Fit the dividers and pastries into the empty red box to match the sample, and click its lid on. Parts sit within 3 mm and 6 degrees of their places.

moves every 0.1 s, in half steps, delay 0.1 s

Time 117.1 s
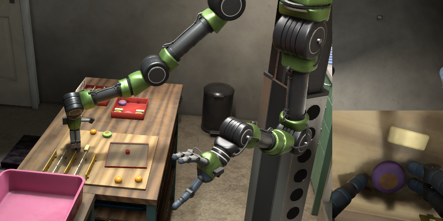C527 R412747659500600500523500403049t500467646i512532647m488532646e495660659 L516671490426500432500600500126t500575645i512426647m488426647e616687582

Rt500505500i500494500m500495500
hold
Rt500505500i500494500m500495500
Rt500505500i500494500m500495500
Rt500505500i500494500m500495500
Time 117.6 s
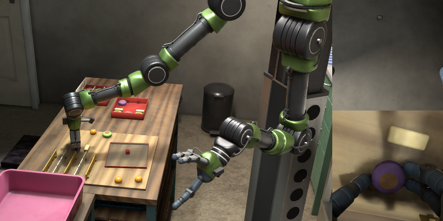C527 R412747659500600500523500403040t500471646i512527647m488528646e495660659 L516671490426500432500600500126t500575645i512426647m488426647e616687582

Rt500501500i500499499m500495500
Rt500503499i500497499m500499500
Rt500504498i500496498m500499499
R504490501t500505498i500496499m500499499
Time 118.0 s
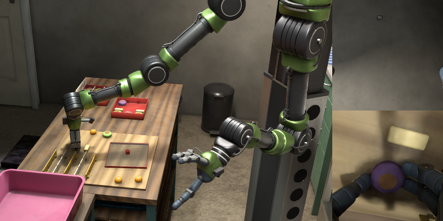C527 R412747659500600500523500403036t500473646i512525647m488525647e495660659 L516671490426500432500600500126t500575645i512426647m488426647e616687582

R503468503500502500500t500504499m500498499
R509448514500504500500
R527440545500510500500
R546446578500518500500
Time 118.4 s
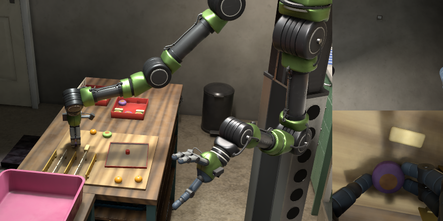C527 R413742660500600500522500402034t500474645i512525647m488525646e498663660 L515671490426500432500600500126t500575645i512426647m488426647e616687582

R562462607500526500500
R569476620500530500500
R572490625500534500500
R572496625500536498500
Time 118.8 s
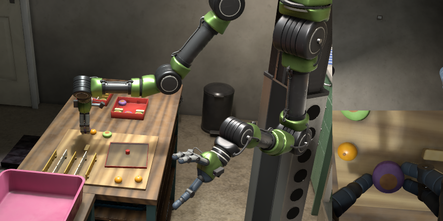C527 R423736678499600500507500400034t500474645i512524647m488525646e509672667 L516671490426499432499600500126t500575645i512426647m488426647e616687582

R572498623500540498500
R570498623500542498500
R570498623500544500500
R570498623502544500500
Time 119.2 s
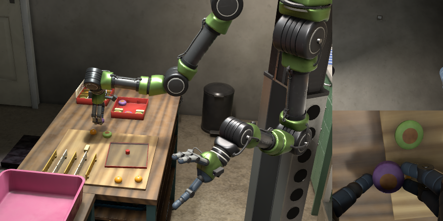C527 R435735699500600499483499401033t500474645i512524647m488525646e518678675 L516671490426500432500600500126t500575645i512426647m488426647e616687582

R572500623502544500500
R572498623502544498500
R572500623500544498500
R570498623500544498500
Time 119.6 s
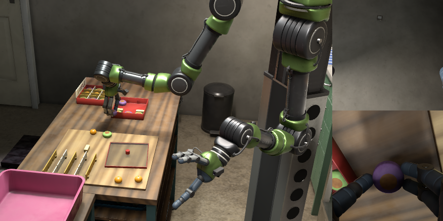C527 R447736720499600500458500409033t500474645i512524647m488525646e523680682 L516671490426499432500600500126t500575645i512426647m488426647e616687582

R570498623500542500500
R570498623502540500500
R570498623502536500500
R571500621502534498500
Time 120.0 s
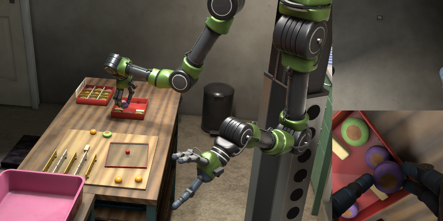C527 R459736741499600500437499422033t500474645i512524647m488525646e526680689 L515671490426499432500600500126t500575645i512426647m488426647e615687582

R566502614500528498500
R559506600500524498500
R546512578502516500500
R534514557502512500500
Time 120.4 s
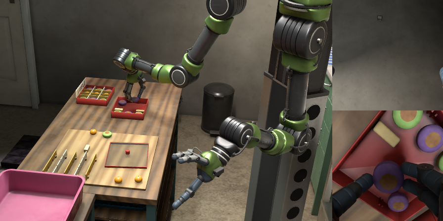C527 R470737760500600499425500434033t500474645i512524647m488525646e527679697 L516671491426499432500600500126t500575645i512426647m488426647e615687582

hold
R509504512
hold
hold
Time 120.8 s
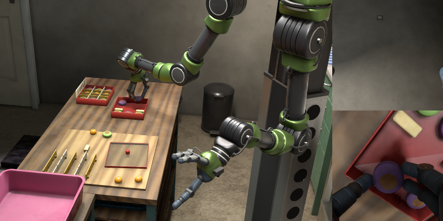C527 R473739766500600500423500437033t500474645i512524647m488525646e527678701 L515671490426500432500600500126t500575645i512426647m488426647e615687582

hold
hold
hold
R502496498
R503496497
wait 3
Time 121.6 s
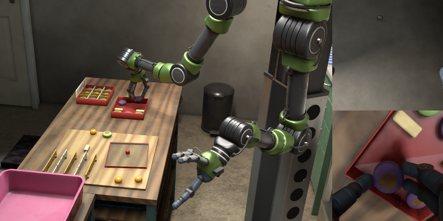C527 R473738765500600500423500436033t500474645i512524647m488525646e527678701 L515671490426500432500600500126t500575645i512426647m488426647e615687582

R502510498
R502520498
R502532498
R502536500
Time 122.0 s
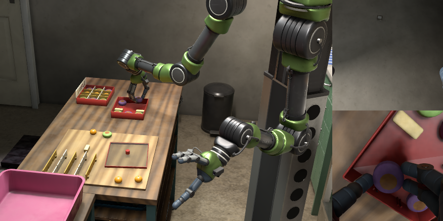C527 R473741765500600500423500436033t500475645i512524647m488525646e527678701 L515671490426500432500600500126t500575645i512426647m488426647e615687582

R502536498
R502530498
R502520498
R502512500
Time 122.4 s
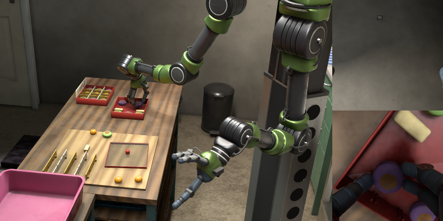C527 R473747765500600500423500437033t500475645i512524647m488525646e526677701 L515671490426500432500600500126t500575645i512426647m488426647e615687582

hold
Rm500497500
hold
R502498498
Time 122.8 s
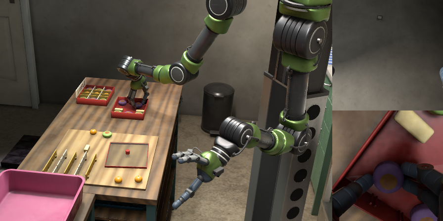C527 R473748765500600500423500436033t500474645i512524647m488525646e526677701 L515671490426500432500600500126t500575645i512426647m488426647e615687582

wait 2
Rt500501500i500498500m500499500
Rt500499500i500501500m500501500
Rt500498500i500502500m500502500
Rt500497500i500503500m500503500
Rt500497500i500504500m500504500
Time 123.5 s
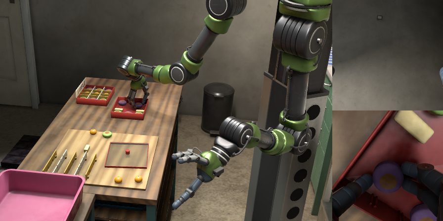C527 R473748765500600500423500436035t500473645i512525647m488525647e526677701 L515671490426500432500600500126t500575645i512426647m488426647e615687582

Ri500504500
hold
Rt500499500
R500496498505500495500
R498492498514500485500
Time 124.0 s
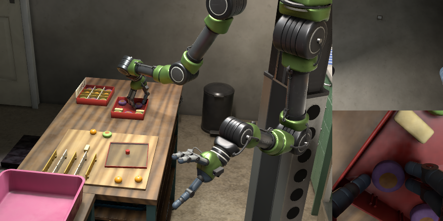C527 R473748765500600500423500436042t500470645i512529647m488529647e526677701 L515671490426500432500600500126t500575645i512426647m488426647e615687582

R497488495520500474500
R497488495526500469500
R499488496528500467500
R502488498528500467500
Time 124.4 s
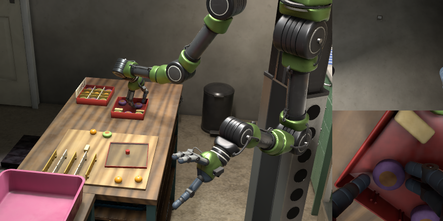C527 R473747765512599510424516437042t500470645i512530647m488529647e522675701 L515671490427500432500600500126t500575645i512426647m488426647e615687582

R507488504528500467500
R512488509528500469500
R516490512522500474500
R518494512
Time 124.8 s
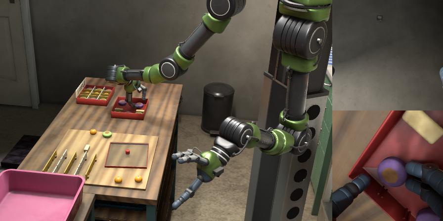C527 R474745766531592525429540442043t500470645i512530647m488529647e514671701 L515671490426500432500600500126t500575645i512426647m488426647e615687582

R518496510506500493500
R516496510
R513498507
hold
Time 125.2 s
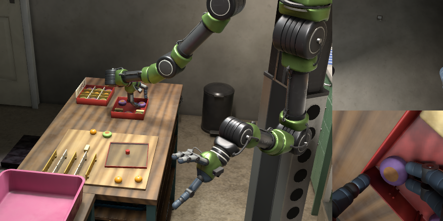C527 R476745768537588531432548445043t500470645i512530647m488529647e512670702 L515671490426500432500600500126t500575645i512426647m488426647e615687582

R504498501
hold
hold
R501476496t500497500i500503500m500503500
R496456489
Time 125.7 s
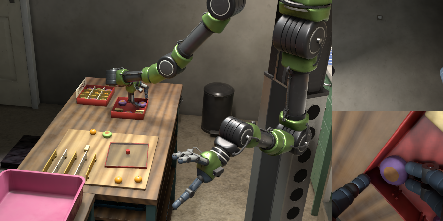C527 R477745769537588531432548445043t500470645i512530647m488529647e513670702 L515671490426500432500600500126t500575645i512426647m488426647e615687582

R486444462497494503500t500497500m500503500
R475446431494488507500
R466460400491480510500
R459474384489476512500
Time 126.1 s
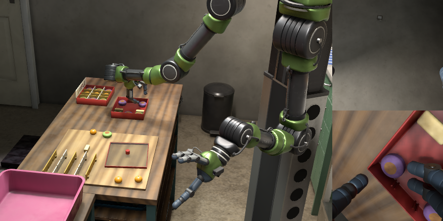C527 R474737764535589530433546442048t500467645i512532647m488532647e517674697 L516671491427499432500600500126t500575645i512426647m488426647e615687582

R456488377485472513500
R455494377483468512500
R456498377480466514500
R456498379478464514500
